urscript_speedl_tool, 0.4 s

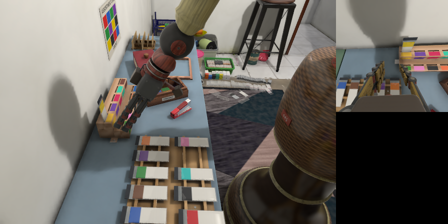R -128 434 474, -54 84 -5, -1 5 100, 47. Camera 553, 0 65 76, 100 0 0

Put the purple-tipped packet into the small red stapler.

speedl(in_tool([-0.050, -0.062, 0.021, -0.05, -0.71, 0.05]), a=5)
rq_move(164)
